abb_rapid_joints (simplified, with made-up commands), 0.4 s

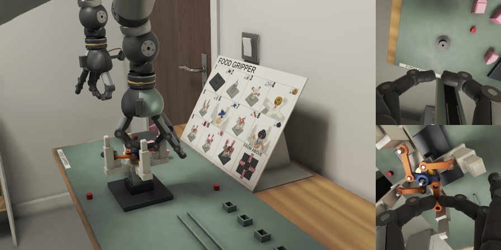R joints 113 13 -118 112 -60 15 -148, 440 -31 132, -4 1 -100, 90 -44 -4, 2, tips 0 -12 129, 23 80 145, 0 7 131, -23 89 140. L joints 125 56 -125 126 -75 12 -99, 429 293 178, -1 0 -100, 27 -96 0, 8, tips 0 13 129, 23 -103 129, 0 -12 131, -23 -103 129. Torso joints 780. Base. Camera 172 -856 479, 40 86 -32, 90 -43 -4
T_ROB_R: MoveAbsJ [113.2,13.4,-118.2,111.8,-60.1,15.1,-147.6], v10, fine, tool0;
T_ROB_R: g_MoveTo 2.2;
T_ROB_R: Set_thumb [0.0,-12.5,129.4];
T_ROB_R: Set_index [23.0,79.6,145.0];
T_ROB_R: Set_middle [0.0,7.5,130.7];
T_ROB_R: Set_ring [-23.0,88.7,140.3];
T_ROB_L: MoveAbsJ [125.4,56.2,-125.5,125.8,-75.2,12.4,-99.3], v10, fine, tool0;
T_ROB_L: g_MoveTo 7.5;
T_ROB_L: Set_thumb [0.0,13.3,128.8];
T_ROB_L: Set_index [23.0,-102.7,128.8];
T_ROB_L: Set_middle [0.0,-11.9,130.8];
T_ROB_L: Set_ring [-23.0,-102.6,129.0];
Set_torso [779.6];
Set_base [0.0,0.0,0.0];

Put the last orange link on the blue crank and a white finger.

T_ROB_R: MoveAbsJ [112.7,13.3,-118.5,111.7,-59.8,14.4,-147.8], v20, fine, tool0;
T_ROB_R: g_MoveTo 0.0;
T_ROB_R: Set_thumb [0.0,-6.6,126.1];
T_ROB_R: Set_index [23.0,79.5,145.0];
T_ROB_R: Set_middle [0.0,-1.4,125.6];
T_ROB_R: Set_ring [-23.0,89.0,140.2];
T_ROB_L: MoveAbsJ [125.4,56.2,-125.5,125.9,-75.1,12.4,-99.2], v10, fine, tool0;
T_ROB_L: g_MoveTo 7.4;
T_ROB_L: Set_thumb [0.0,13.0,128.9];
T_ROB_L: Set_index [23.0,-102.8,128.6];
T_ROB_L: Set_middle [0.0,-11.6,130.8];
T_ROB_L: Set_ring [-23.0,-102.2,129.5];
Set_base [0.0,0.1,0.0];
